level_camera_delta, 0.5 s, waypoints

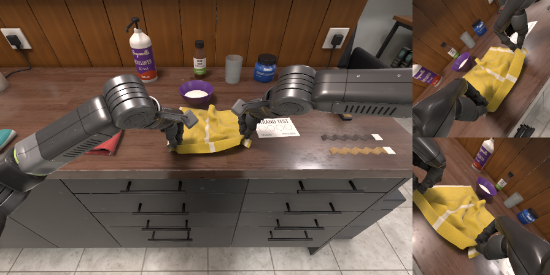R 112 385 412, 0 100 1, -34 -1 94, 0, tips 14 41 124, 22 49 125, 7 47 124, -10 43 56, -22 42 51. L -83 384 376, 0 100 0, -32 0 -95, 0, tips 13 -41 125, 24 -47 125, 5 -50 126, -10 -43 56, -22 -42 51. Base. Head 0 39. Camera 1332, 0 70 72, 100 0 0

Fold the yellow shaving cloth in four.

R507462488508500502500t505529486i497485493m497490494r500500500l500500500 L490461509508499498500t505469486i495512494m500515492r500500500l501501501 B500500500
